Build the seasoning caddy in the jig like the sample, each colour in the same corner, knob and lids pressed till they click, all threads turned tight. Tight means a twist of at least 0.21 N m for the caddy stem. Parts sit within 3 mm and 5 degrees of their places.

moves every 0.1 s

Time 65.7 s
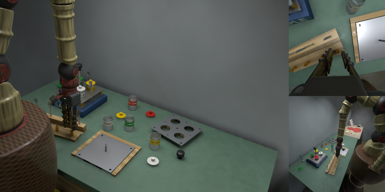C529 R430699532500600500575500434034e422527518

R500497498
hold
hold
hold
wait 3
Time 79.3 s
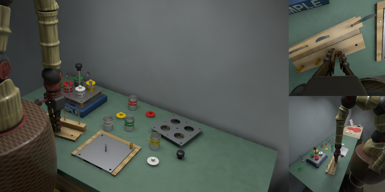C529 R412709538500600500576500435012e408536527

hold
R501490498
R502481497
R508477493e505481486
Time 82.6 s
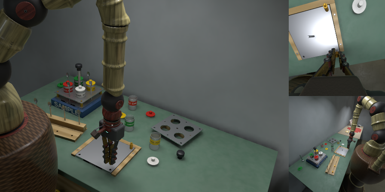C529 R480700479500600500576500435011e469528476

hold
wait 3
R498504500
R498510501
R498513501
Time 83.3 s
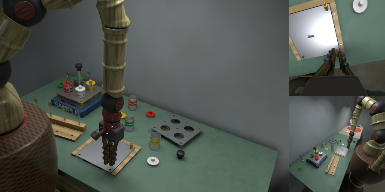C529 R479703479500600500576500435011e469530476

R498511500
R498508500
R499505500
R499504500
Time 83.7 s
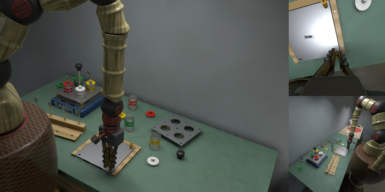C529 R479707479500600500576500435011e469534476

R499504500
R499504500
R499504500
R498502499
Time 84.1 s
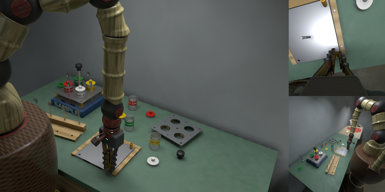C529 R479709479500600500576500435011e469536477

R498501499
hold
R499500500
hold
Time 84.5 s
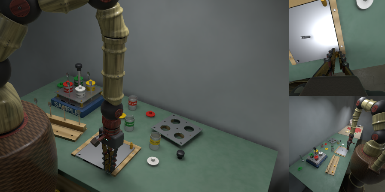C529 R479710479500600500576500435011e469537476

hold
R499500500500500499515
hold
hold
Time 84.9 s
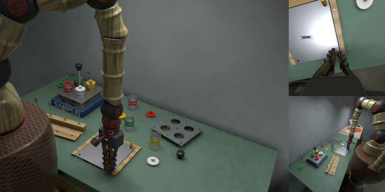C529 R479710479500600500576500435011e468537476

hold
hold
hold
R498498499500500500500
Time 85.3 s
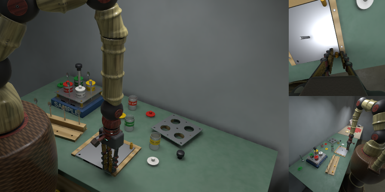C529 R480710479500600500576500435026e468537476

hold
R498496500
R499490500
R499483500
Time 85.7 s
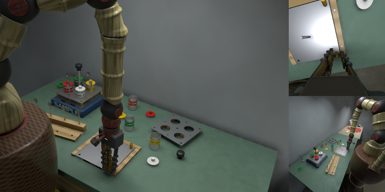C529 R479709479500600500576500435026e468536476

R499477500
R494474503500500500508
R486474508
R476478514
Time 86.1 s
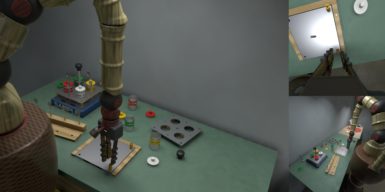C529 R478699481500600500576500435026e466526478

R467482520
R459488525
R454492529
R451495531
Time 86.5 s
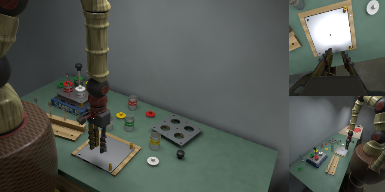C529 R464694492501600500576499435034e451521486

R450496532
R450496532
R450496531
R450497531
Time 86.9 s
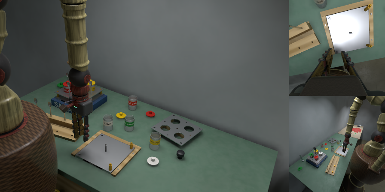C529 R445692506501600499576499435034e432520495

R450497531
R450498531
R450497531
R449497531
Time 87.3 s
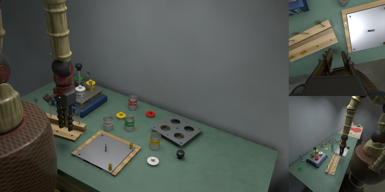C529 R426690521501600499576499435034e416519504

R449497531
R449497530e464501519
R450496531e465501516
R454501528501500502500
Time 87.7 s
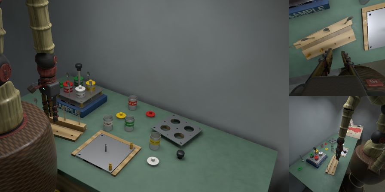C529 R407689535502600499576498435034e400518512

R461508525
R471516518
R480517514
R488515508
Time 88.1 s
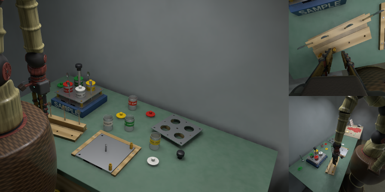C529 R395694543501600499576499435034e392524520

R494512503
R498508500
R500503498
hold
